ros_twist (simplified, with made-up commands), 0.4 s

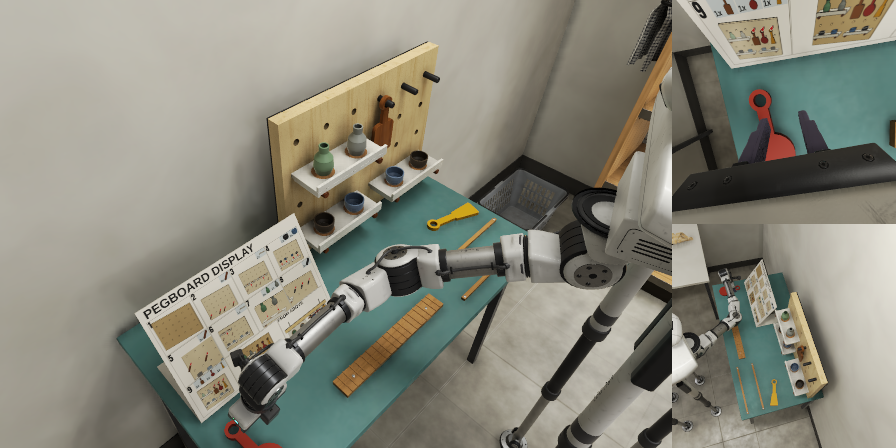R 725 444 815, 24 -6 -97, -21 -98 1, 40. Base. Camera 371 755 1801, 34 -63 -70, -88 -48 1

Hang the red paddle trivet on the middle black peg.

twist: {linear: {x: -0.005, y: 0.079, z: -0.037}, angular: {x: 0.02, y: 0.15, z: 0.02}}
gripper: {position: 0.040}
cmd_vel: {linear: {x: 0.000, y: 0.000}, angular: {z: 0.000}}
